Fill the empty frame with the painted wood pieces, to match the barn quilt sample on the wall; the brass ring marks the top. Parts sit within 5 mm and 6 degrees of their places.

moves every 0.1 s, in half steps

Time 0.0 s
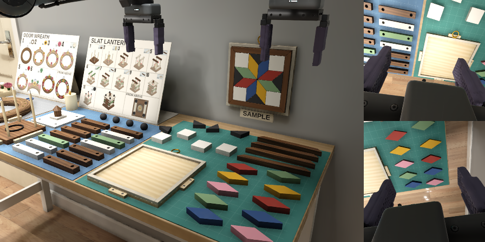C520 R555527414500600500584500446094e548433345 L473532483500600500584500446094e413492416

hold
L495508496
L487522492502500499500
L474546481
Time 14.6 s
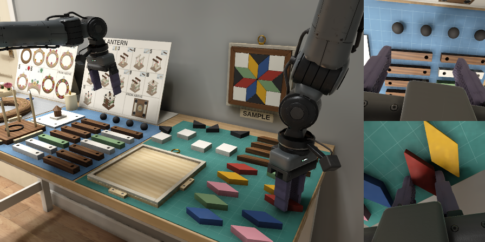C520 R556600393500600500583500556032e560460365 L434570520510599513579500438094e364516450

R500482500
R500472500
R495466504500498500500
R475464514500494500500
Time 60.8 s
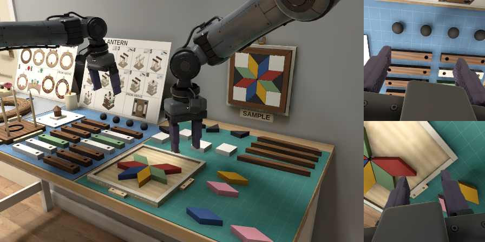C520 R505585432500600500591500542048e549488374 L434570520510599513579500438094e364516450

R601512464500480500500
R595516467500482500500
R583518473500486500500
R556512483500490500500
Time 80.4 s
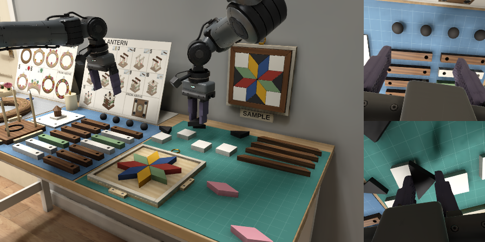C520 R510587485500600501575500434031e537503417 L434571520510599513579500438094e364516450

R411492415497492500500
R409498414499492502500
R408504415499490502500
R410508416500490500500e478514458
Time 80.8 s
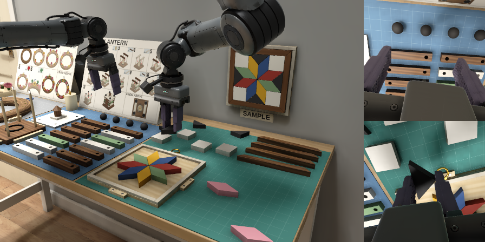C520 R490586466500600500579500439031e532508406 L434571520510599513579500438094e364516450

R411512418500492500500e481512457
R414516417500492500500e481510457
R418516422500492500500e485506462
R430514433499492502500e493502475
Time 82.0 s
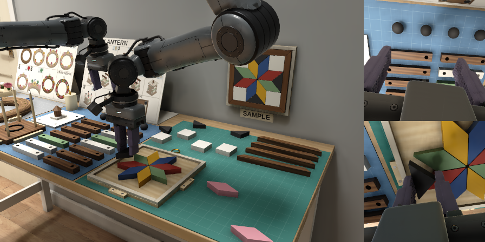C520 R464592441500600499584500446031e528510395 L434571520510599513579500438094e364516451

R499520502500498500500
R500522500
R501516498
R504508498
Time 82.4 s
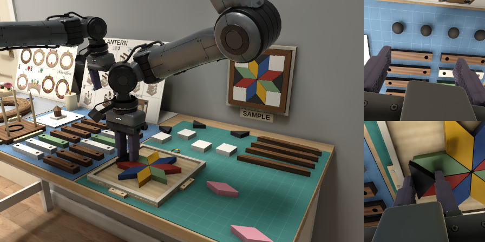C520 R464596441500600499585500447031e529509398 L434570520510599513579500438094e364516451

R504504498
R504502498501500498510
R502502497501500498508
hold
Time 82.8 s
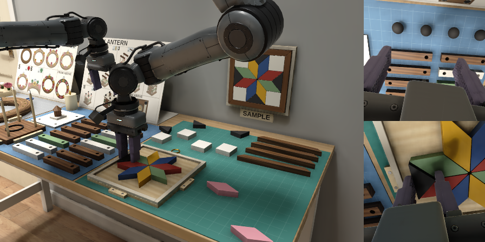C520 R464596440501600500585500447038e530509398 L434571520510599513579500438094e364516451

hold
hold
hold
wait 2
R500494500
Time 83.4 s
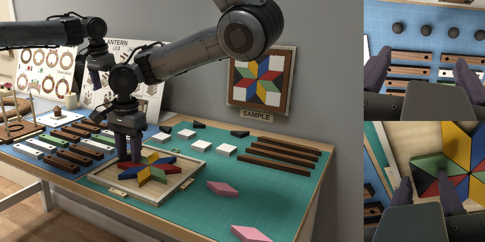C520 R464596441500600500585500447039e531509398 L434570520510599513579500438094e364516450

R500486503
R503478510499496502500e494504498
R507470522499488502508
R517466552500472500500
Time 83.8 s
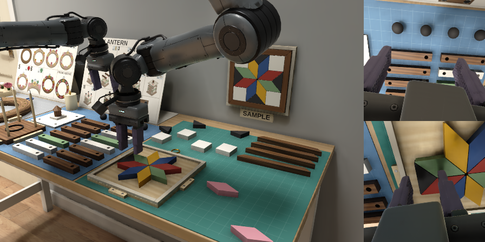C520 R466590444500600500588500453040e529510397 L434571520510599513579500438094e364516450

R528468578501458498500
R535476599501448498500e498498592
R537484607500442500500e527472627
R539492611498440499500e543446641
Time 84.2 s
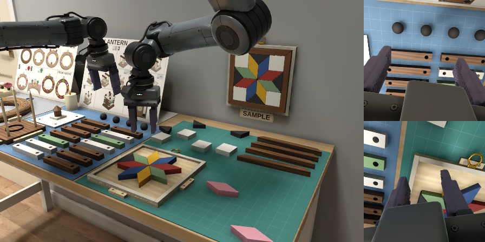C520 R473585466500600501600500492047e530508416 L434570520510599513579500438094e364516451

R538498608498442499500e537432634
R538506608500442500500e520440607
R538512608500442500500
R534514600500446500500
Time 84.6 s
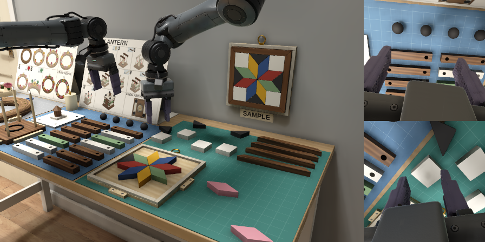C520 R482587491500600500593500536047e534496441 L434571520510599513579500438094e364516451

R529514587500454500500
R520512558500468500500
R511508530502482501500
R505502511
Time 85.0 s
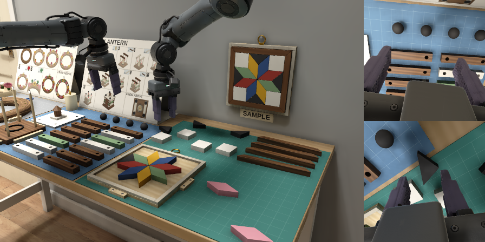C520 R486590502500600500583500555047e530492450 L434570520510599513579500438094e364516451

hold
R500500500500500500500
hold
R500502500
R503512502500502500500
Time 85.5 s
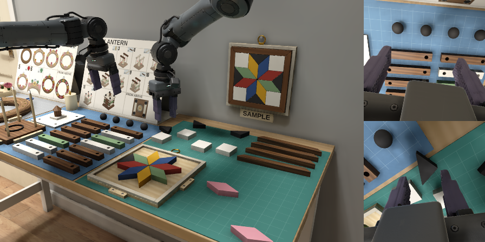C520 R486590502500600500583500555047e530492450 L434571520510599513579500438094e364516450

R505524503500504500500
R505534503500504500500
R505538503
R504532501
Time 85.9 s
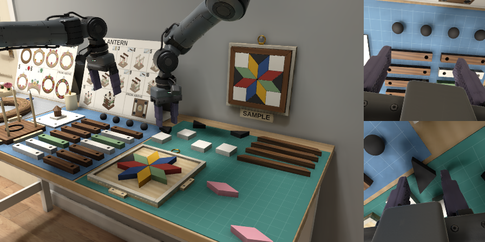C520 R487597503500600500585500553047e528494450 L434571520510599513579500438094e364516451

R502518501
R500508500
R500502500
hold
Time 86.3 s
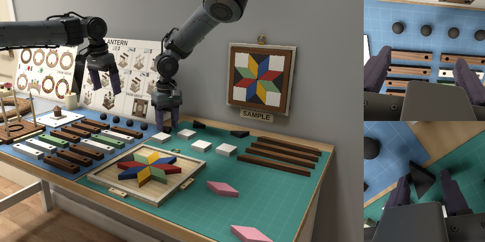C520 R487599503500600500585500553047e527495450 L434570520510599513579500438094e364516451

hold
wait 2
R500500500500502500474
hold
hold
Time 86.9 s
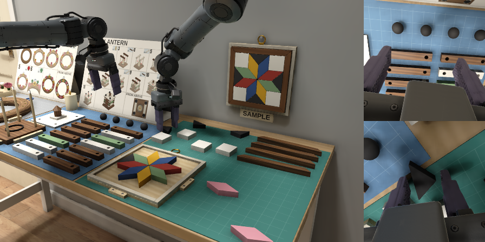C520 R487599503500600500585500553047e527495450 L434570520510599513579500438094e364516450

hold
hold
hold
R500496500500500500490
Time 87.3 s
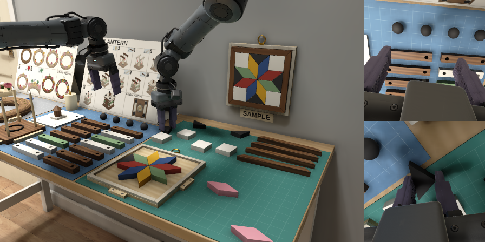C520 R487599503500600500585500553031e527495450 L434571520510599513579500438094e364516450

R500488500500500500490
R501478498
R501468498
R497466483500496500500e522488496
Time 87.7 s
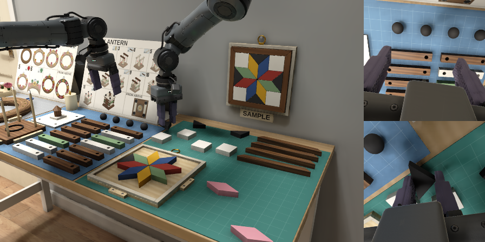C520 R487593502500600500585500553031e529494449 L434570520510599513579500438094e364516450

R492468460500494500500
R485472431500490500500
R479478405498486499500
R475484389498484499500
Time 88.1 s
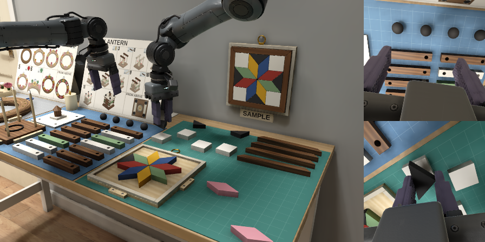C520 R483588485501600500580499560031e537493442 L434570520510599513579500438094e364516450

R475488384499482502500
R474492381499482502500e528506446
R476494382500482500500e521506449
R475500384500482500500e515508447
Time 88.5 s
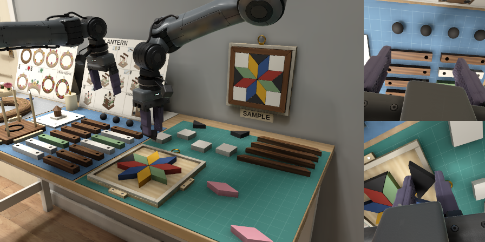C520 R478586459500600501570500571031e543495429 L434570520510599513579500438094e364516450

R473506383500482500500e511508446
R475510384500482500500e511508446
R475514384499484502500e511504449
R475516389499484502500e511500456
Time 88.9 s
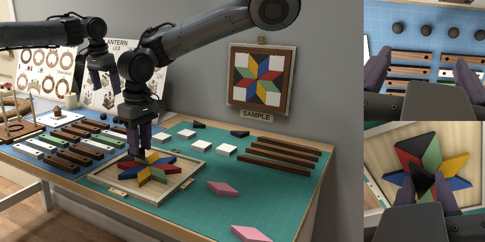C520 R472588432500600500560500580031e546497417 L434570520510599513579500438094e364516450

R479516399500484500500e509496474
R482512421500488500500e506494492
R491506454500494500500
R498504482
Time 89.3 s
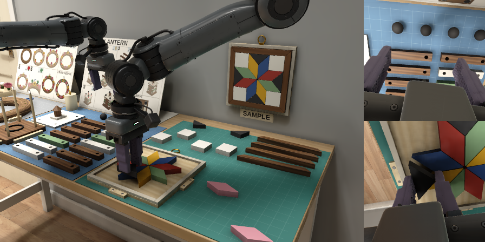C520 R469591418500600500554500584031e547496414 L434571520510599513579500438094e364516450

R500502493500498500500
hold
hold
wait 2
R499500502
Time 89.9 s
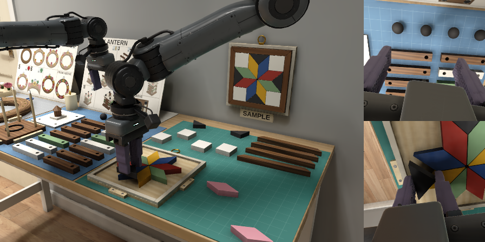C520 R469591417500600500554500584031e547496414 L434570520510599513579500438094e364516451

R497500500
hold
hold
hold
R502508501
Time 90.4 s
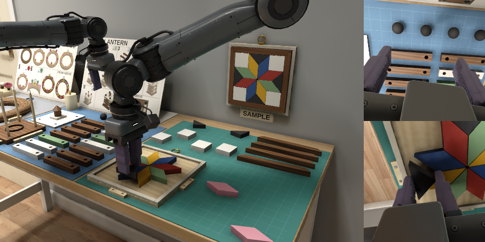C520 R469591417500600500554500584031e547496414 L434570520510599513579500438094e364516451

R502514501
R500518500
R500520500
R500516503
